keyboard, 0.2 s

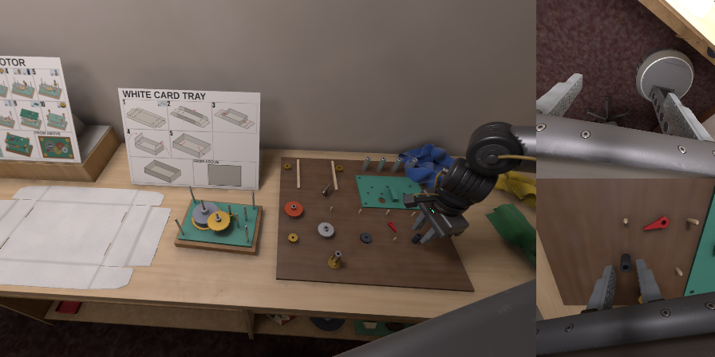R 401 596 342, 0 100 0, -16 0 99, 29. L -510 341 23, 0 100 0, 96 0 29, 110. Base. Head -17 48. Camera 653, 0 75 67, 100 0 0

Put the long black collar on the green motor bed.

R> f11 x1
